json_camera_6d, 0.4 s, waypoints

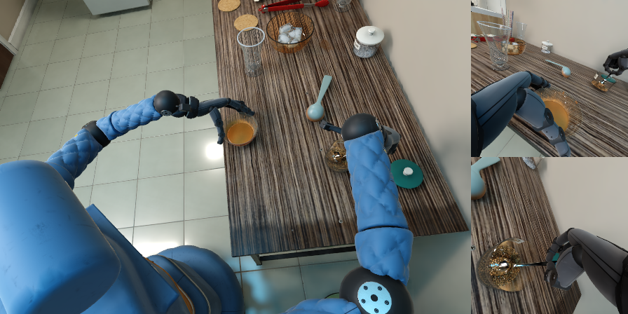R 363 -2 706, 24 62 75, 76 -59 25, 0, tips 16 37 107, 24 51 109, 6 44 69, -13 41 61. L 6 -97 825, 67 69 28, -64 73 -26, 96, tips 18 29 112, 29 -106 123, 6 -105 125, -17 -101 121. Camera 741, -13 -44 -89
{"right": {"position": [0.363, -0.002, 0.706], "rotation": [-0.601, -0.513, 0.613, 0.764, -0.595, 0.252], "gripper": 0.000, "thumb": [0.016, 0.037, 0.107], "index": [0.024, 0.051, 0.109], "middle": [0.006, 0.044, 0.069], "ring": [-0.013, 0.041, 0.061]}, "left": {"position": [0.006, -0.097, 0.825], "rotation": [0.385, 0.004, -0.923, -0.635, 0.727, -0.262], "gripper": 0.096, "thumb": [0.018, 0.029, 0.112], "index": [0.029, -0.106, 0.123], "middle": [0.006, -0.105, 0.125], "ring": [-0.017, -0.101, 0.121]}}

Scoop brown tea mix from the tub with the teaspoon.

{"right": {"position": [0.371, 0.000, 0.710], "rotation": [-0.662, -0.608, 0.438, 0.749, -0.536, 0.389], "gripper": 0.000, "thumb": [0.018, 0.040, 0.106], "index": [0.024, 0.047, 0.107], "middle": [0.006, 0.044, 0.069], "ring": [-0.013, 0.041, 0.061]}, "left": {"position": [0.007, -0.096, 0.828], "rotation": [0.385, 0.005, -0.923, -0.635, 0.727, -0.261], "gripper": 0.096, "thumb": [0.016, 0.025, 0.114], "index": [0.030, -0.102, 0.125], "middle": [0.006, -0.105, 0.125], "ring": [-0.018, -0.101, 0.121]}}
